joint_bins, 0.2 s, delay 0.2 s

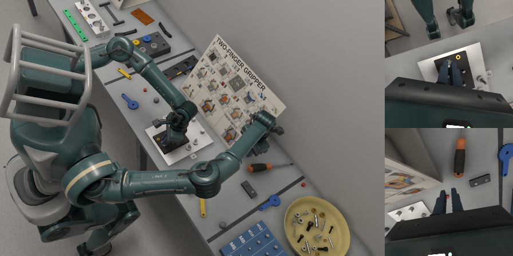R joints 108 37 -115 57 -71 87 -154, 591 -335 906, 0 -1 -100, -16 -99 1, 13. L joints 111 -16 -117 69 -45 82 40, 366 -112 857, -26 15 -95, 52 85 0, 6. Torso joints 278. Base. Camera -42 -629 1995, 39 38 -84, 81 -57 13

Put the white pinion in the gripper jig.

128 128 128 128 128 128 128 31 127 127 127 128 127 127 128 1 128 128 128 128
